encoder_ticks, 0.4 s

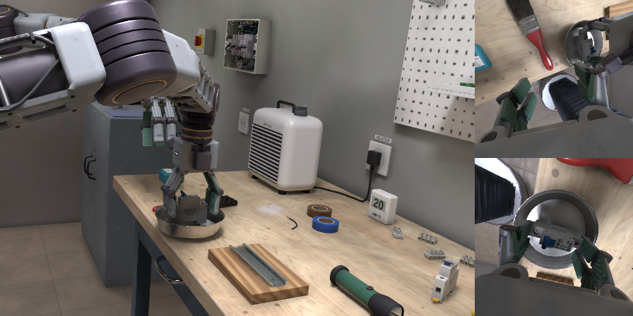R joints 112 8 -116 75 -62 75 -32, 607 38 58, -1 0 -100, 100 0 -1, 81. L joints 124 51 -117 96 -55 77 -143, 584 209 168, 0 -32 -95, -1 -95 32, 79. Torso joints 286. Camera 230 -880 402, 45 86 -22, 89 -44 9
3324,2142,723,2903,1344,2905,1684,81,3463,2629,720,3140,1421,2925,427,79,286

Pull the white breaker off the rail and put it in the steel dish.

3322,2142,722,2904,1342,2902,1685,72,3463,2629,720,3140,1421,2925,426,79,287
